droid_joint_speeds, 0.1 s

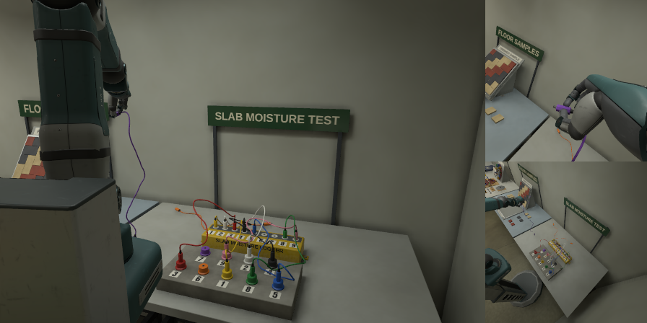R joints -18 1 113 8 23, 592 199 482, 30 34 -89, 95 -2 31, 2, tips 18 34 108, 18 56 109, 7 45 63. Torso joints 761. Base. Camera -420 -315 597, 96 9 -25, 9 -100 0

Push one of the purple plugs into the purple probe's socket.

[0.32, -0.17, 0.54, -0.33, -0.92, 1.00, 0.000, 0.000, 0.000, 0.000, 0.000, 0.000, 0.000, 0.000, 0.000, 0.000, 0.000, 0.000, 0.00]
